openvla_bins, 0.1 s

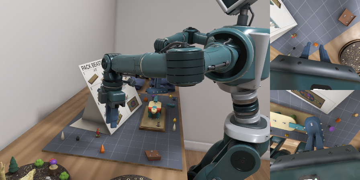R 117 -22 1286, -7 96 28, -35 -29 89, 8. L -83 112 863, -6 96 28, 48 27 -84, 30. Base. Camera 461, 7 -96 -28

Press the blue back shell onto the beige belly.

126 132 110 131 94 119 17 128 128 128 128 128 128 70 128 128 128
